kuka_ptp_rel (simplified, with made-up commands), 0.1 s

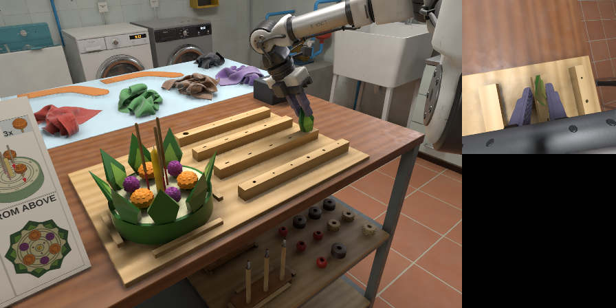R joints 60 103 -109 89 -89 97 -69, 708 -266 931, -29 -38 -88, -95 0 32, 23. Torso joints 678. Base. Camera 153 367 1273, 71 -50 -50, -59 -81 -3

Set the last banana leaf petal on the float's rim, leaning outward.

PTP_REL {A1 -0.02, A2 -0.06, A3 -0.04, A4 -0.07, A5 -0.05, A6 -0.04, A7 -0.03}
